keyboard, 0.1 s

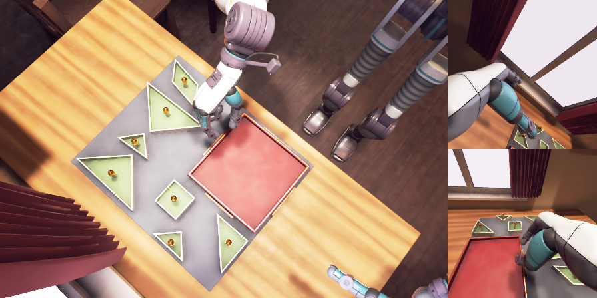R 5 832 266, 20 90 -40, -89 -1 -45, 16, tips 21 32 153, 23 84 155, 9 55 93. L 191 663 -127, -88 42 24, 14 -26 96, 119, tips 21 14 152, 30 -130 154, 6 -130 154. Camera 977, 1 97 25, 100 -1 0

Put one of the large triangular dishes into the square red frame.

R> a3 f1 w2 thumb 0 1 1
